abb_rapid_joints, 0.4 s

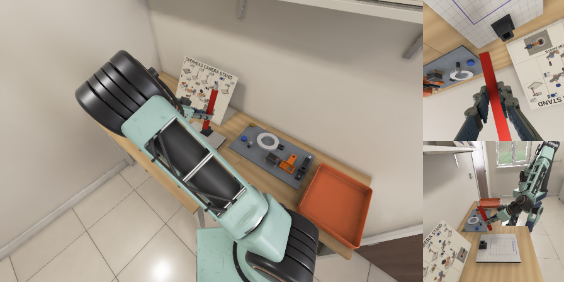R joints -58 49 -32 93 -37 53 119, 584 119 223, 41 -68 -60, 85 52 -1, 19. Torso joints 381. Base. Camera -4 130 752, 63 -4 -78, -6 -100 0
MoveAbsJ [-57.6,49.5,-32.0,93.0,-37.5,52.9,118.9], vmax, fine, tool0;
g_MoveTo 19.0;
Set_torso [381.2];
Set_base [0.0,0.0,0.0];

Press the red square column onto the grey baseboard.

MoveAbsJ [-70.0,67.6,-39.4,93.7,-51.4,42.9,136.8], vmax, fine, tool0;
g_MoveTo 0.5;
Set_base [-0.1,0.2,0.0];
